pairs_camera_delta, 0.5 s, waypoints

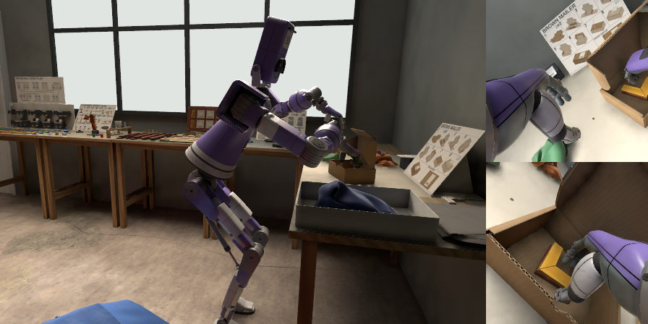R 501 43 1508, 1 100 6, 96 -3 27, 48, tips 15 15 125, 24 78 126, 7 78 125, -10 40 66. L 481 -162 1684, 6 98 18, -97 2 23, 52, tips 15 -13 124, 23 -80 126, 6 -80 125, -10 -41 66. Base. Camera 1165, 2 -98 -20

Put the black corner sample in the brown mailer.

R: position x=-24 y=-65 z=-29 grip=-1 thumb thumb_x=+0 thumb_y=-1 thumb_z=+0 index index_x=+0 index_y=+0 index_z=+0 middle middle_x=+0 middle_y=+0 middle_z=+0 ring ring_x=+0 ring_y=+0 ring_z=+0 | L: position x=+0 y=+0 z=+0 grip=+1 thumb thumb_x=+0 thumb_y=+0 thumb_z=+0 index index_x=+0 index_y=+0 index_z=+0 middle middle_x=+0 middle_y=+0 middle_z=+0 ring ring_x=+0 ring_y=+0 ring_z=+0 | base forward=+0 left=-1 turn_left=+0.0
